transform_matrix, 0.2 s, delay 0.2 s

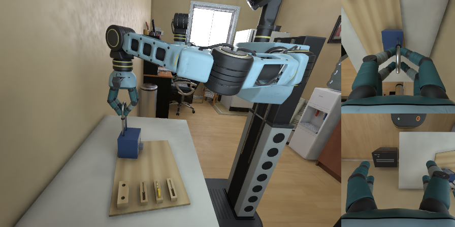R 390 -129 286, 0 0 -100, 0 100 0, 112, tips 19 -66 131, 19 66 131, -19 66 131, -19 -66 131. L 592 210 180, 0 0 -100, 100 -2 0, 3, tips 18 10 130, 19 -9 131, -19 -10 131, -19 10 131. Base. Camera 478 715 394, -9 -92 -39, -99 5 9
right matrix: -1.000 -0.001 -0.001 0.390 -0.001 1.000 -0.001 -0.129 0.001 -0.001 -1.000 0.286; gripper: 0.112; thumb: 0.019 -0.066 0.131; index: 0.019 0.066 0.131; middle: -0.019 0.066 0.131; ring: -0.019 -0.066 0.131
left matrix: 0.016 1.000 0.000 0.592 1.000 -0.016 -0.004 0.210 -0.004 0.000 -1.000 0.180; gripper: 0.003; thumb: 0.018 0.010 0.130; index: 0.019 -0.009 0.131; middle: -0.019 -0.010 0.131; ring: -0.019 0.010 0.131
base: 0.000 0.000 0.000

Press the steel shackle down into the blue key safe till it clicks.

right matrix: -1.000 -0.001 -0.001 0.390 -0.001 1.000 0.000 -0.129 0.001 0.000 -1.000 0.286
left matrix: 0.016 1.000 0.000 0.592 1.000 -0.016 -0.004 0.210 -0.004 0.000 -1.000 0.174; gripper: 0.000; thumb: 0.019 0.004 0.128; index: 0.019 0.000 0.126; middle: -0.019 0.000 0.127; ring: -0.019 -0.001 0.126
